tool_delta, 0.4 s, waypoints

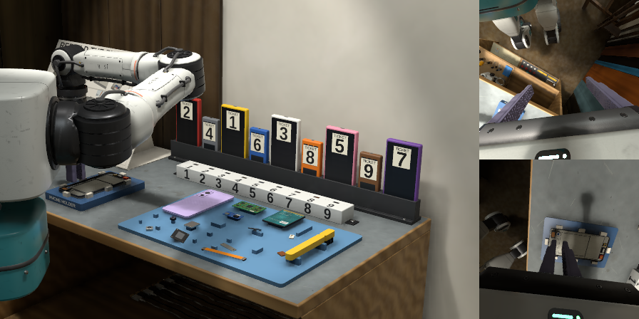R -357 580 1672, 0 100 1, 62 -1 79, 14. L -621 459 1490, 0 100 0, -100 0 -3, 128. Camera 639, 0 31 95, 100 -1 0

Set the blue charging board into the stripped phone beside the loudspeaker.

R349548495500500500500 L500499500500500500500
